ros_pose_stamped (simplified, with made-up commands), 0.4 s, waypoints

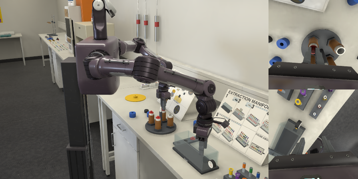R 556 -305 170, 0 0 -100, -37 -93 0, 53. L 389 298 117, 0 0 -100, 50 -87 0, 11. Base. Camera 355 -1365 810, -9 94 -32, 100 9 -2
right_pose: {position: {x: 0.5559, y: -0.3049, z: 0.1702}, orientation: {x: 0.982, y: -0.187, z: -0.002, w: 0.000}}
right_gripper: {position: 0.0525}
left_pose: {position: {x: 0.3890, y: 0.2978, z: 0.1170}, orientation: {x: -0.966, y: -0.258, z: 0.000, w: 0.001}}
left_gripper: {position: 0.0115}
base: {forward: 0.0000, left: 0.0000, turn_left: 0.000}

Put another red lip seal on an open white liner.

right_pose: {position: {x: 0.5555, y: -0.3048, z: 0.1705}, orientation: {x: 0.981, y: -0.194, z: 0.001, w: -0.001}}
left_pose: {position: {x: 0.3890, y: 0.2978, z: 0.1150}, orientation: {x: -0.966, y: -0.258, z: -0.001, w: 0.000}}
left_gripper: {position: 0.0285}
base: {forward: 0.0002, left: 0.0001, turn_left: 0.000}
